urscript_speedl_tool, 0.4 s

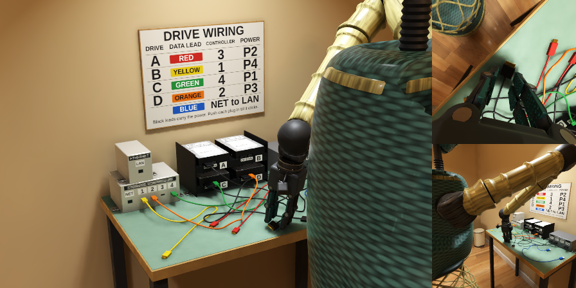R 145 591 1227, -15 98 16, -82 -21 54, 31. Base. Camera 619, -1 30 95, 100 3 0

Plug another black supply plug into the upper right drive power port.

speedl(in_tool([-0.001, -0.003, 0.011, 0.01, -0.02, 0.02]), a=5)
rq_move(184)
set_base([0.000, 0.000, 0.000])
